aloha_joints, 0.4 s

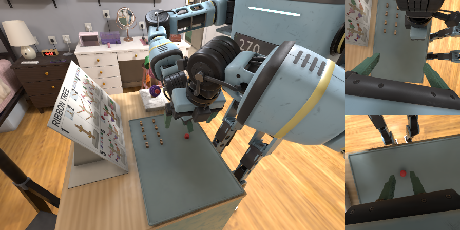R joints 90 17 -109 97 96 -71 82, 333 -38 77, -29 3 -96, 8 100 0, 37. L joints 86 37 -77 104 94 -80 141, 425 86 233, -9 -36 -93, -97 25 -1, 110. Torso joints 510. Base. Camera 637 368 530, -39 -68 -62, -88 47 4
[1.500, 0.638, -1.342, 1.812, 1.645, -1.397, 2.453, 1.00, 1.574, 0.299, -1.909, 1.689, 1.676, -1.237, 1.428, 0.33, 0.510, 0.000, 0.000, 0.000]

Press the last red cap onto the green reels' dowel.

[1.500, 0.638, -1.342, 1.812, 1.645, -1.397, 2.453, 1.00, 1.533, 0.289, -1.925, 1.658, 1.644, -1.212, 1.416, 0.33, 0.510, 0.000, 0.000, 0.001]
